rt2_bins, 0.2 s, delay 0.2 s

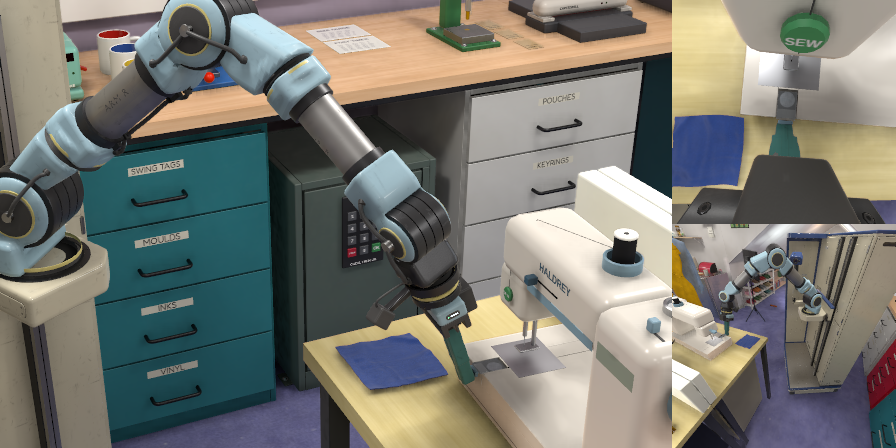R 367 -743 56, 28 -17 -94, -53 -85 0, 0. Camera -677 -1367 874, 70 56 -45, 63 -78 0

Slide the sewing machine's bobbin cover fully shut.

0 130 127 129 128 128 128 255
